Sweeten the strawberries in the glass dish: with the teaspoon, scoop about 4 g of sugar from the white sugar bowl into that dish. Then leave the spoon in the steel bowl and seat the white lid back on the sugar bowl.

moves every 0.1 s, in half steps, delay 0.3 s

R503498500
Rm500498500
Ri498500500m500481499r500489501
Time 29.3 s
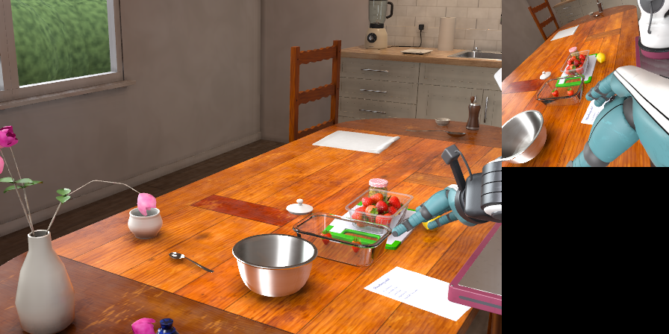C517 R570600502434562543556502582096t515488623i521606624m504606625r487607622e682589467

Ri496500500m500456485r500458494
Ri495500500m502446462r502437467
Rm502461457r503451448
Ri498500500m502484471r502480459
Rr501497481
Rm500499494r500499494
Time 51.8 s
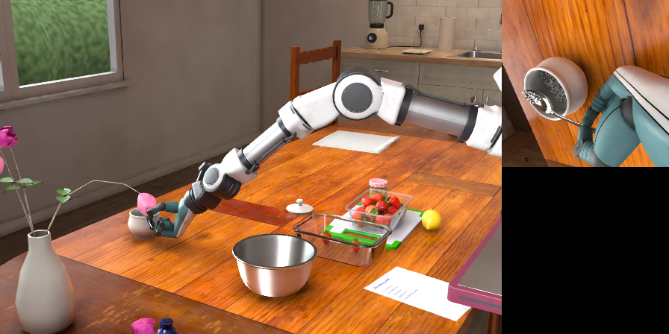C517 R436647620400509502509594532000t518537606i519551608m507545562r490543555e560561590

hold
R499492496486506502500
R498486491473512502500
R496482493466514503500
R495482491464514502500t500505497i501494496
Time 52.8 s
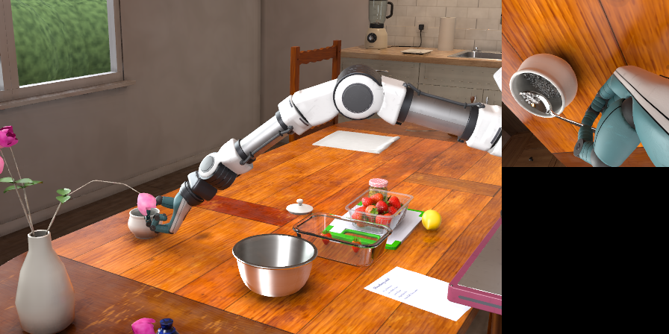C517 R434644618401510512510599500000t518538606i519551608m507545562r490543555e560560588

R490482501465514499500t501508496i502492495
R493482501465514499500t500504498i501495497
R495484504466510501500
R498484507464506502500
R501486510463502503500t500506498
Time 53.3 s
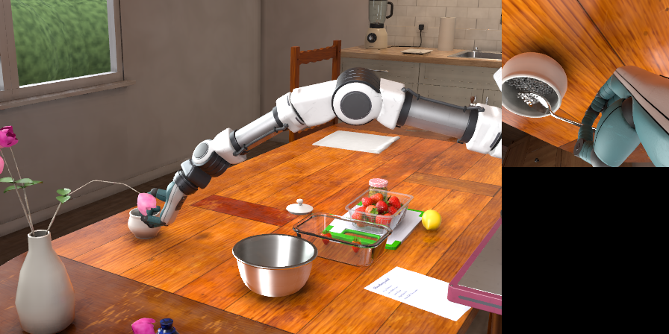C517 R431640619404516522508594467000t518538606i519550608m507545562r490543555e559561586

R502486511463500503500t500505498
R502488511463500503500t501506497i501494497
R502492511464498502500t501508496i502493496
R502498511467498502500i502492495
R504510510476498503500t501507496i502493495
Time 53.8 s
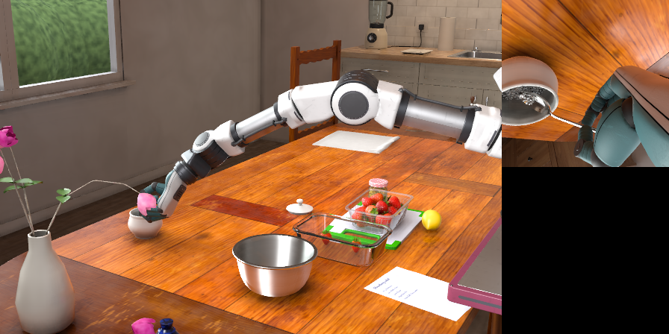C517 R431637621405523520506578438000t518537606i519550608m507545562r490543555e560564595

R502520506486500502500t500506497i501494496
R501522502507500499500t500505498i501495497
R500518500527498498500
R500516500536496492500
R501516504536496490500
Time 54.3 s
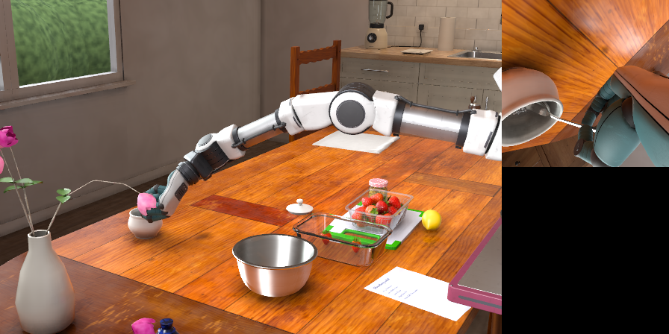C517 R431640623404525514505563423000t518538606i519550608m507545562r490543555e561571604

R501512507537498494500t501506497
R501508507537500497500t501505497
R501504502537500497500
R502502496540500497500t501507497i501494496
R502500493538500498500t501508496i502493495
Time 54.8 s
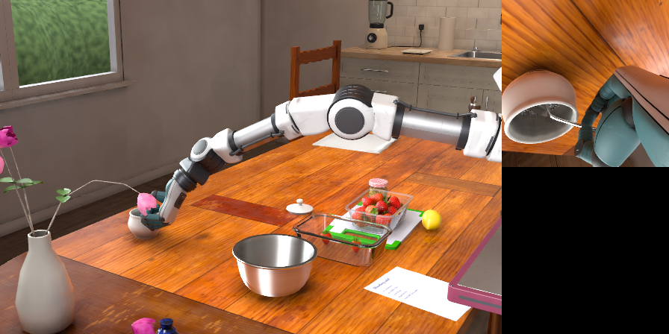C517 R431645625405525519511584446000t518538606i519550608m507545562r490543555e559572597

R503500492537498500500t501509495i502492494
R508500491538494501500t501508496i502493495
R512500489537488502500t501506497i501494497
R515500490532484504500t501505497i501495497
R516502491532482504500t500505498
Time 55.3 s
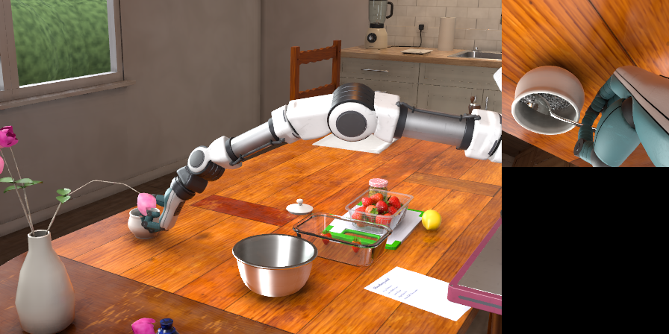C517 R431646624405518525512597478000t518538606i519550607m507545562r490543555e557570586

R517504493534482505500i501495497
R516506494532482506500
R514506495531482508500
R513502497532482509500t501507496i501494496
R514496498532480509500t501508495i502492495
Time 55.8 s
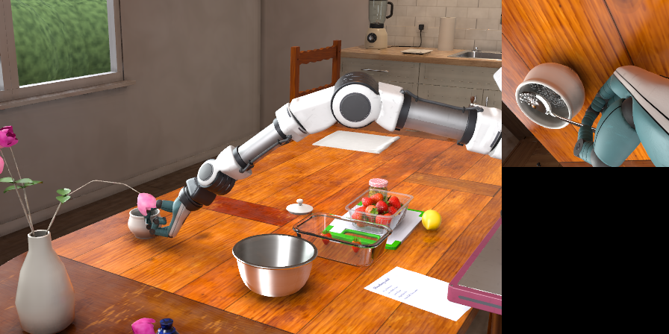C517 R434647622401508514509599510000t518538606i519550608m507545562r490543555e558563587

R514490501528480510500t501509495
R510488502517486507500t501508496
R503492500505494503500t501509496
R500496497t501507496
Rt501504498i501495497
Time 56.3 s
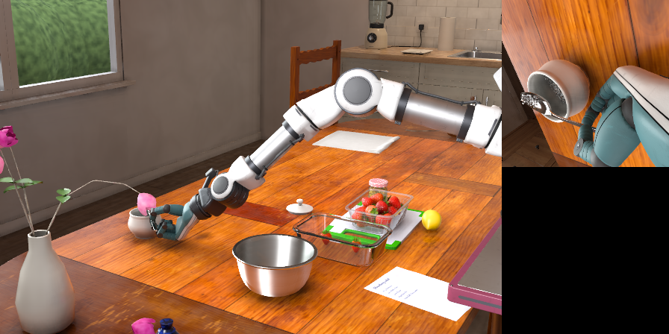C517 R437647621400498499498593536000t518538605i519550608m507545562r490543555e563563605

hold
R502496499
Rt500505498
hold
hold
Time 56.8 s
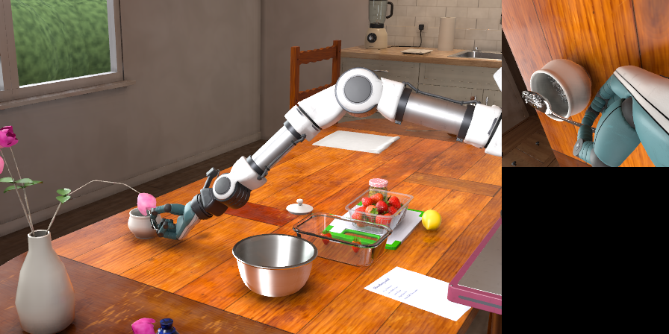C517 R437647621400497497497593537000t518537606i519550608m507545562r490543555e564563607

hold
hold
hold
R502478493507502496500
R505456488512502492500
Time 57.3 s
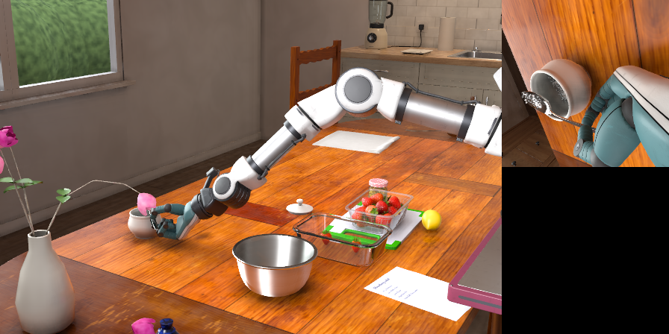C517 R437647621400497497497593537000t518537606i519550608m507545562r490543555e564563607

R515438484512500492500t501506497
R532440491508498493500t501505497
R546440494503494497500
R556446494502490499500
R567458494500486500500t500507497i501494496
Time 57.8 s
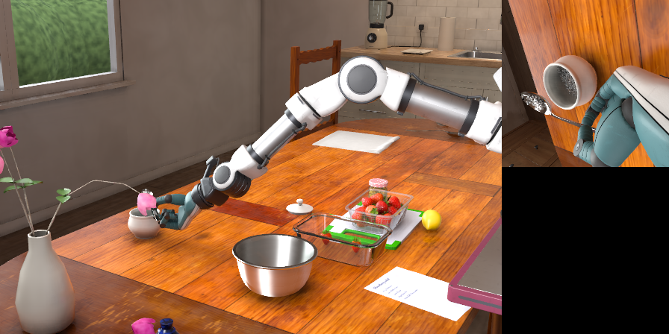C517 R439639619400502497501590543000t518537606i519550608m507545562r490543555e564555600

R579466490499484498500t500506498i501495497
R588480492499482498500t500507497i501494496e562454571
R593490488499480498500t501508496i502493495
R603496490499480498500t501509495i502491494
R603496490497480500500t501510495
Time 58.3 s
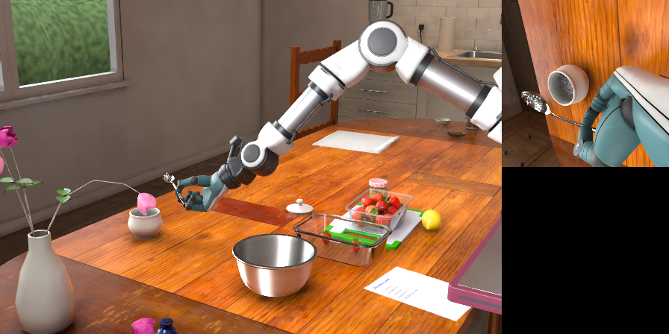C517 R456628617401504487498590543000t518538606i519550608m507545562r490543555e576538610

R601496488497480500500t501511494i502490493
R601496488499480498500
R601498488499480498500
R600498490499480498500e576492559
R600498490499480498500e579494556
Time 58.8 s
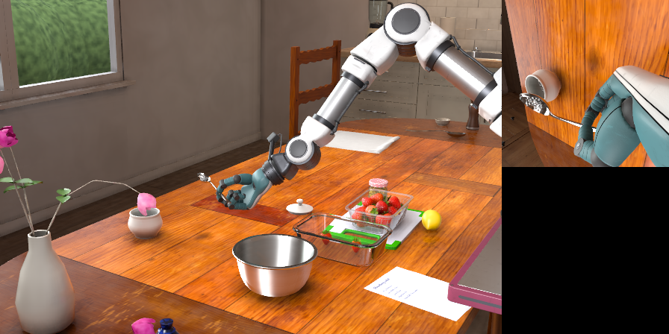C517 R482627614405504471492591541000t518538606i520550607m507545562r490543555e594530629

R600498487499480498500e581498556
R601498488497480500500e587504557
R600498490497480500500
R601498488497480497500
R599498488499480498500
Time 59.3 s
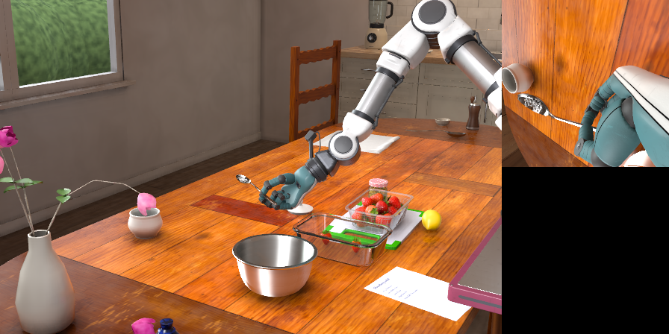C517 R509627612411506455487591538000t518538606i520550607m507545562r490543555e614526643

R599498488499480498500
R600498490499480498500
R599498488499480498500
R599498488497480500500
R601498488497480500500
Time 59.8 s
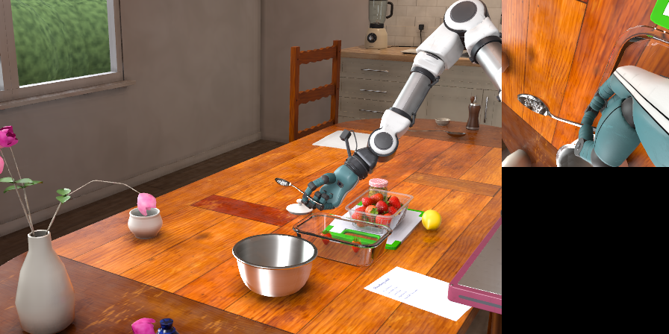C517 R536627609420507441483592534000t518538606i520550607m507545562r490543555e637528655

R597498489497480497500
R588498492498480494500
R571500493498482489500
R551502498496484480500e569538506
R535502501493484474500e539532505
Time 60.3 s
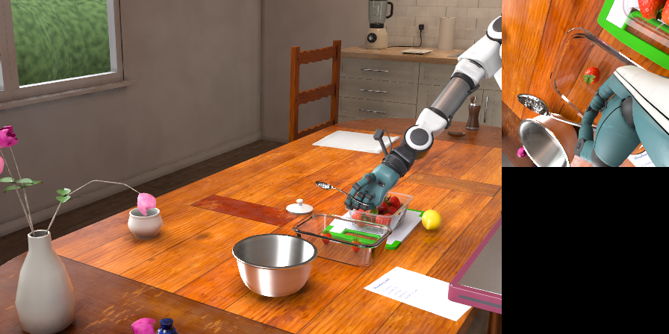C517 R562628606431507428479593529000t518538605i520550607m507545562r490543555e669537664

R522504507494484468500e511520506
R517504507494484466500e487506506
R512504508494484466500e471500507
R511502506495484467500t503511494
R508502506497482466500
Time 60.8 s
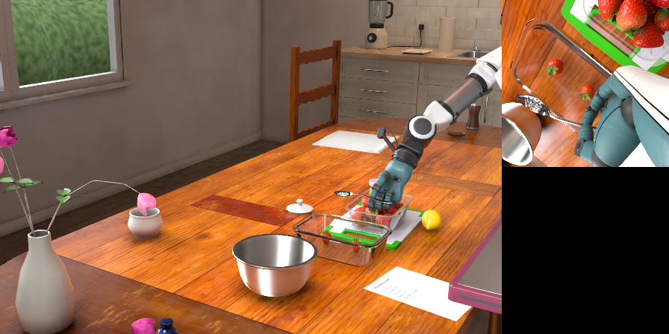C517 R574629607445517418496597523000t518538605i520550607m507545562r490543555e684544665

R505500506497482466500
R502500506498484467500
R500498506501482467500
R497496505504482468500e428486500
R494496505505480469500e425490497
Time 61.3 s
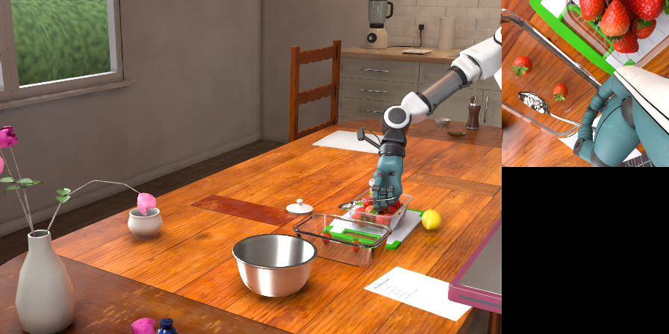C517 R577631609464528411523595520000t519538606i520550607m507545562r490543555e674542666

R491494505508480469500e420488493
R486492505511480470500
R484490503511478470500
R483492505509476471500
R483492505510478472500
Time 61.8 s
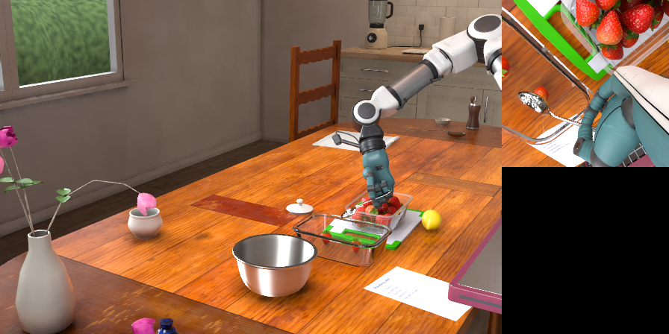C517 R577631611489539408545584530000t519538606i520550607m507545562r490543555e655538664

R483490505512478471500t501509495i501491495e418504482
R483490502512478471500t501505497i501494497
R483492502512478471500t501507497i501493496
R483492502512478471500t501506497i500494496
R481492503511476470500t501505498
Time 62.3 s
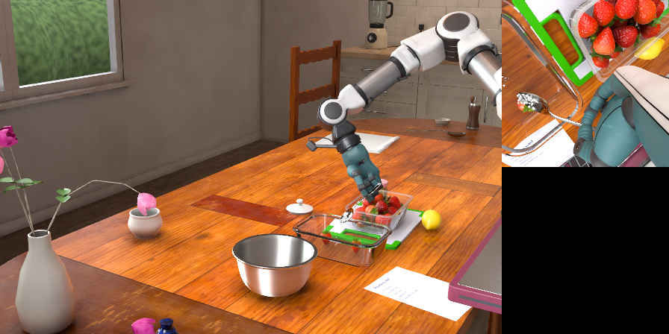C517 R573629613519546413557567548000t519538606i520550608m507545562r490543555e633536659

R483492502511476470500t501506497
R484494500510478472500t501505498i500494497e431528476
R492496499507488483500t501507497i500493496
Rt501505497i500494496
Ri501495497
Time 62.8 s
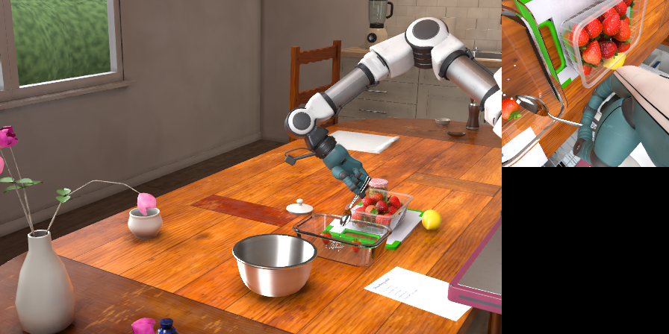C517 R570628615548546425561545566000t519538606i521550608m507545562r490543555e612539652

R500496497500498500500i501496497
Rt501505498
R496492498500502500500i500495497
R484466503500512503500
R468440506498524504500
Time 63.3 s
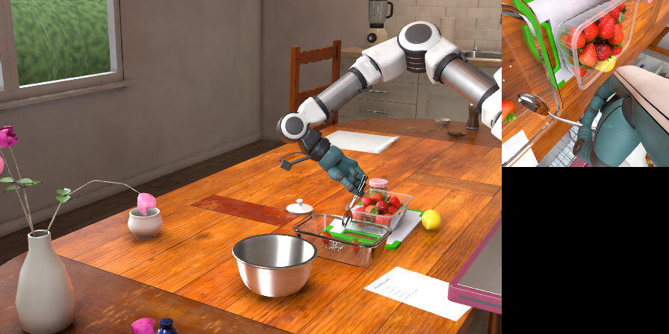C517 R569627615553545428560541569000t519538606i520551608m507545562r490543555e607542650

R461442507494532502500e513490502
R460460506492534499500t501506497e506510510
R460480503487536498500t501507497i501494496e500524516
R462492499486536496500t501506497i501495497e499530517
R465496499486536496500e500532518
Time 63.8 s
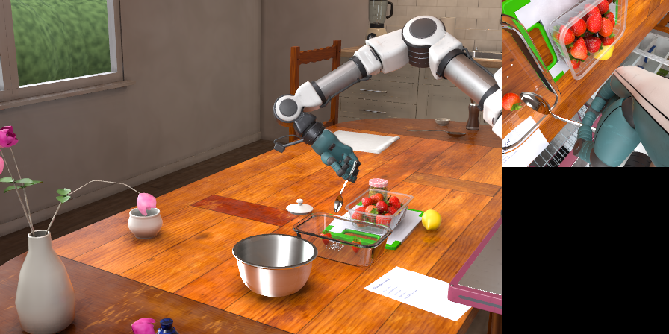C517 R562618617538543418571543556000t519538606i519551608m507545562r490543555e609538649

R465496499486536496500t501505498
R465498499485536498500
R463498498485536498500
R463498498485536498500t500506497i501494496
R463498498485536495500t500505497i501495497e511528519
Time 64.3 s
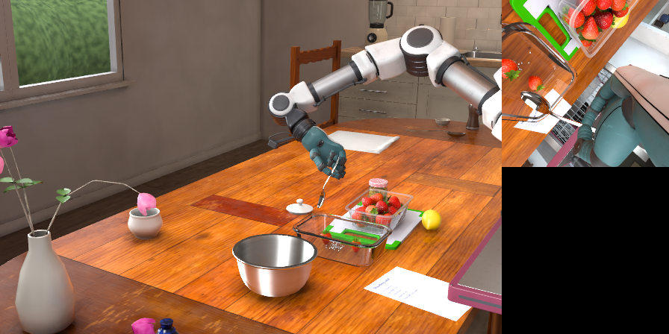C517 R551616616511532406585545525000t519538606i519551608m507545562r490543555e610545653

R463498498485536495500t500506497i501494496e514530522
R465498496485538498500t501507497i501493496
R463496495485538498500t502508496i502492495
R465496496486536496500t502509495i502491494
R465498496486536496500t502510494i502490493
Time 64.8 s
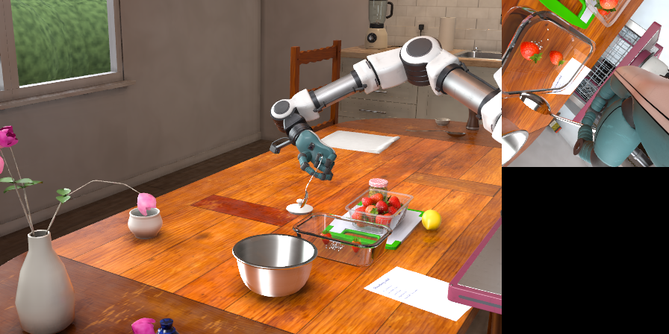C517 R539615616480519404590543490000t518538606i519551608m507545562r490543555e612551658

R465498493486536496500t501511494
R463498495485536498500e524520519
R463496495485536498500e526522520
R463496495486536496500e526518517
R464496492486536496500
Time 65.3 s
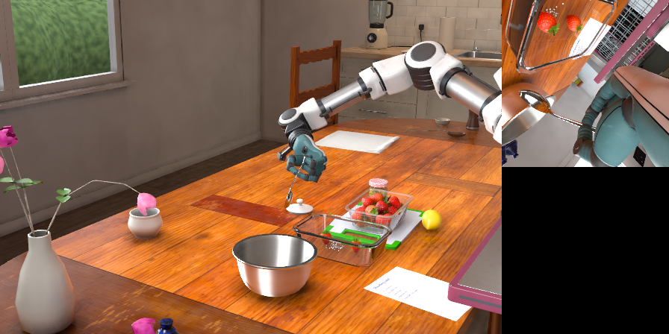C517 R528615615450508414582536456000t519538605i519550607m507545562r490543555e616555662

R464496492486538496500
R462496493486538496500
R457496493490536498500
R451496493493534498500
R445494495497534497500
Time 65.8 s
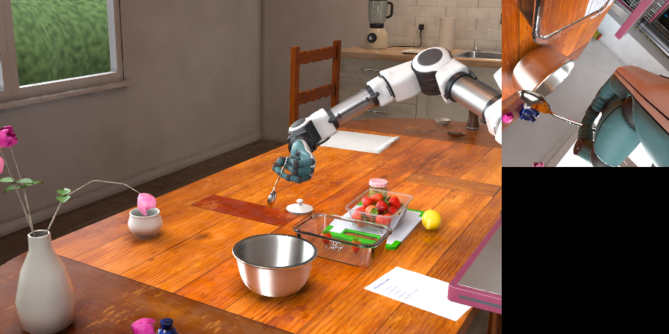C517 R517614615425500434564526428000t519538605i519550607m507545562r490543555e622559666

R439496497499532496500
R432496498503532495500e482504495
R426496498509530495500e475500490
R419494499513528494500
R411494501516528494500
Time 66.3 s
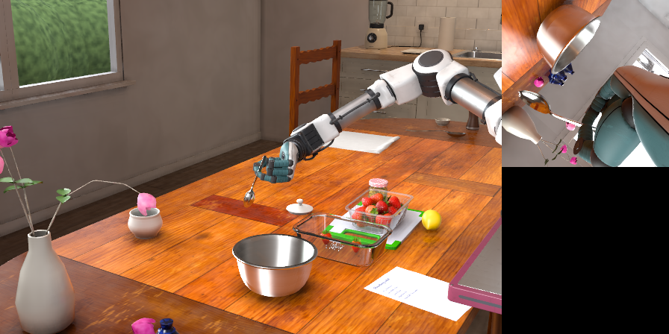C517 R502614616409500459540520411000t519538605i519550607m507545562r490543555e622560667

R405494501520528493500
R399494503523528490500
R394494503526526490500
R389496504528524489500
R386496504530524489500
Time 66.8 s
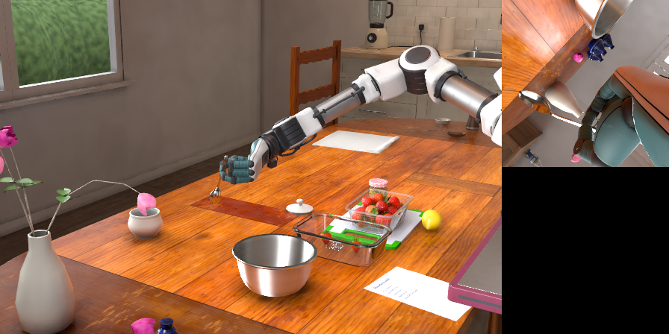C517 R479614617402510484518530407000t519538605i519550607m507545562r490543555e611557660

R388494505530524489500e402478397
R388496505528526489500e399488381
R392504504526526490500e397500367
R402526501520530496500e405528376
R421546500511532501500e424552404
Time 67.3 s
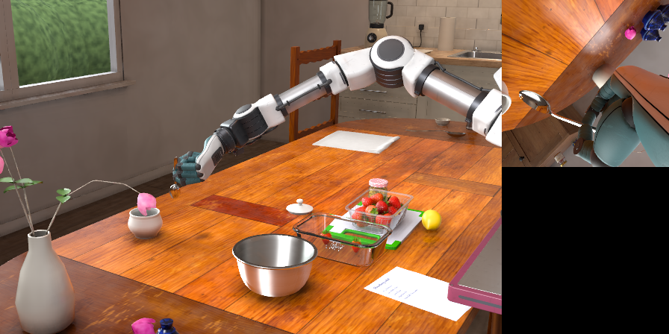C517 R450615621402520508503551414000t519538605i519550607m507545562r490543555e588550639

R455538500504522502500e454542445
R485510498
hold
Rt501507497i502493496
R502496496t500504498i501495497
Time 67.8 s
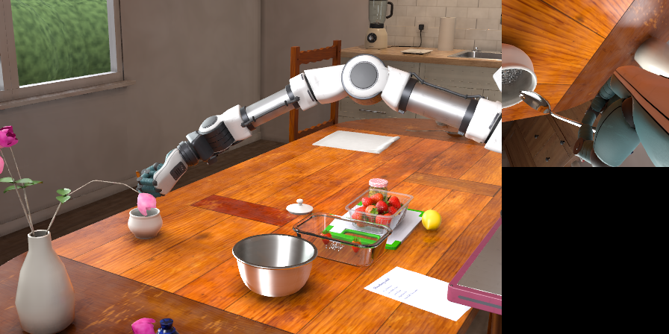C517 R430623623408521532487560421000t519538605i519550607m507545562r490543555e568557613

hold
R498506501496506501500
R495526507486518505500e494526505
R491542511480526507500
R491544511477526507500
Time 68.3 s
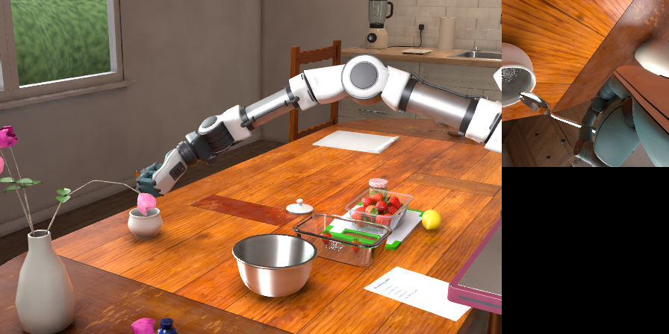C517 R430623622408521532486560421000t518538606i519550608m507545562r490543555e568557612

R495536510480520507500t501505498
R502526509484512506500
R505520506488504505500
R507514502491498505500
R507514499498494501500
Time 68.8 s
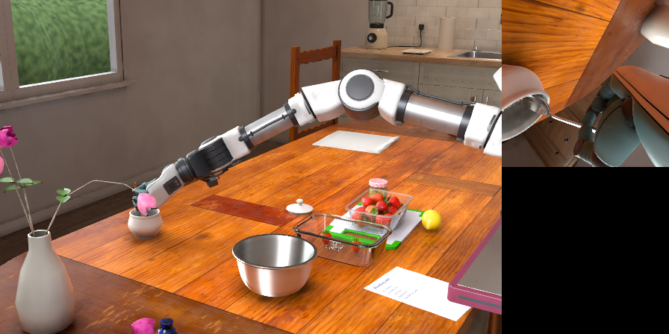C517 R428634626414524546468544416000t518538606i519550608m507545562r490543555e567566617

R509510495509486495500
R509508489515480490500
R510506494516480488500
R512508495518480487500
R511506498516480488500
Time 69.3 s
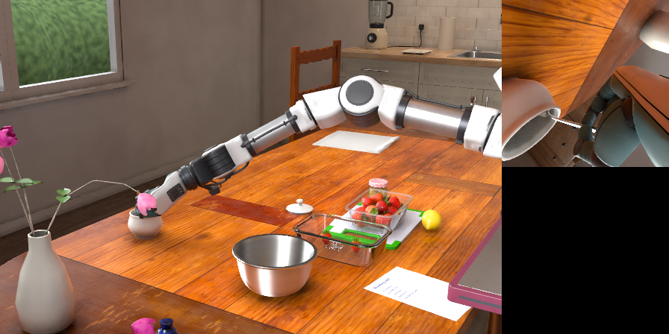C517 R430638625412524540473544414000t518537606i519550608m507545562r490543555e568571621

R511504498518478490500
R511506501516478491500
R508504501516478491500
R508506503517478493500
R507506499519478494500
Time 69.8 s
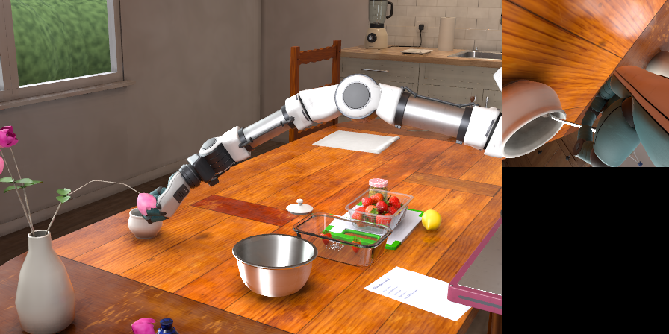C517 R432641625408528527494559419000t518538606i519550608m507545562r490543555e565568613

R507506502520480493500
R504506502520482496500
R504506502521480497500
R504506502521482497500
R506504500523486499500
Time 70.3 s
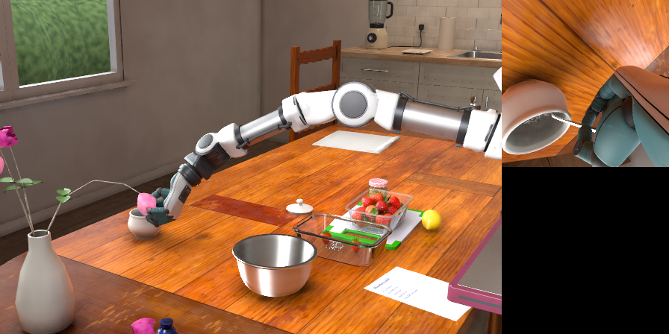C517 R434643625406530513513571431000t518537606i519550608m507545562r490543555e563570610

R504502499524490500500
R509500498528496502500
R509500495530500503500
R509496492530500503500
R508500493530500503500
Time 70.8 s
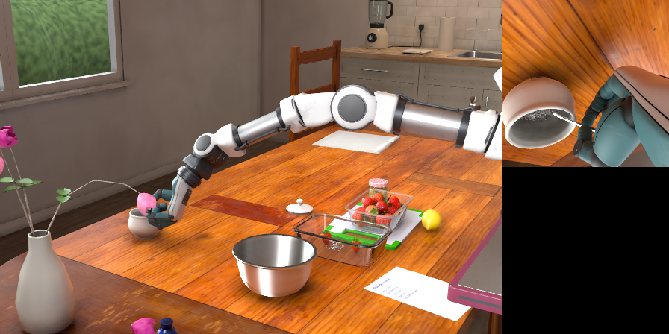C517 R435645625405529507522583449000t519537606i519550608m507545562r490543555e562571608

R505500490528498505500
R505502490528496505500t500507497i501494496
R503500492528494505500t500505498i501495497
R503502492528492505500
R503504495527490506500
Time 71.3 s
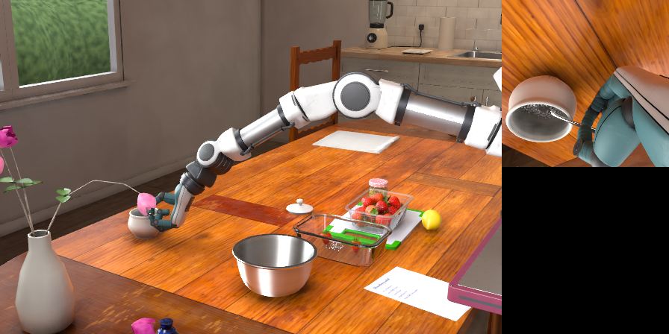C517 R436646624403522512518594473000t519537606i519550608m507545562r490543555e562563601

R505502493527490506500
R505502493527490506500
R502502493525490507500
R503504497525490507500
R503504497525490507500
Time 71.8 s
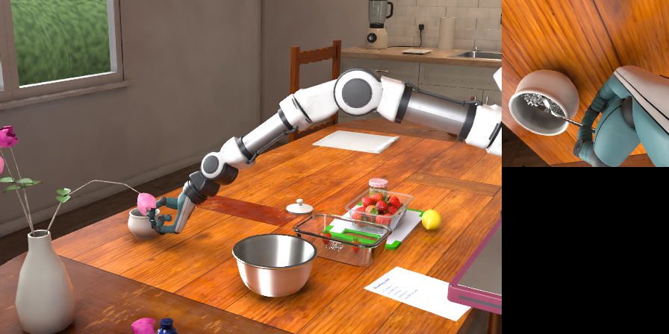C517 R437647622401514509514599498000t518537606i519550608m507545562r490543555e561560598

R503502495526490509500
R504500499526490509500
R504494499526490509500
R504490502521492508500
hold
